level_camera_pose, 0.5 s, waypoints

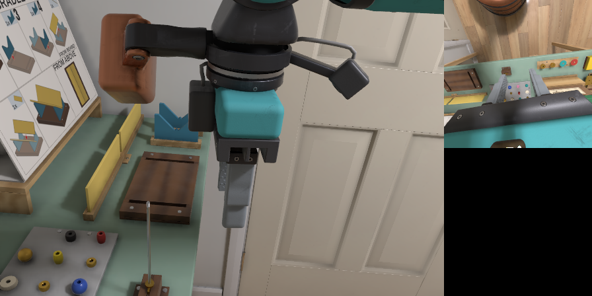R 27 225 305, 0 100 0, 8 0 -100, 47. Camera 1283, 4 49 87, 100 -8 0
R507556326500600500508500400047

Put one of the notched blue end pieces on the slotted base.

R497560375500600500504500400028
